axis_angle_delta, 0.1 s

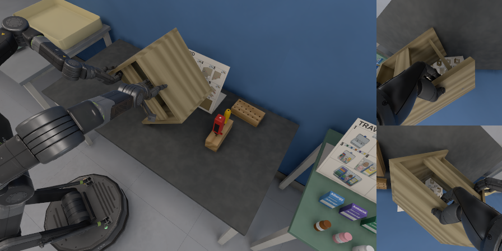R 661 -93 401, 96 23 -12, -23 53 -82, 7, tips 26 41 122, 21 65 127, 6 62 126, -13 57 122, -28 56 109. L 562 203 320, 90 43 -11, -16 56 81, 9, tips 15 -33 124, 22 -58 125, 4 -57 125, -12 -55 122, -27 -54 109. Base. Camera 375 -688 1050, 32 46 -83, 82 -57 0

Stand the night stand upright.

right position: 0.1 0.8 1.9; rotation: -0.67 -0.74 0.10 3.2; gripper: 0.0; thumb: -0.2 4.3 -3.1; index: -0.2 -3.6 -1.7; middle: -0.1 -1.8 -0.9; ring: 0.2 -0.9 -0.4; little: 0.0 0.1 0.0
left position: -0.2 0.2 -1.1; rotation: -0.94 -0.33 -0.05 4.0; gripper: 0.0; thumb: 0.7 -4.8 -3.1; index: -0.3 2.8 -1.4; middle: 0.1 1.4 -0.7; ring: 0.1 1.0 -0.4; little: 0.1 0.2 -0.1
base: 0.0 0.0 0.0
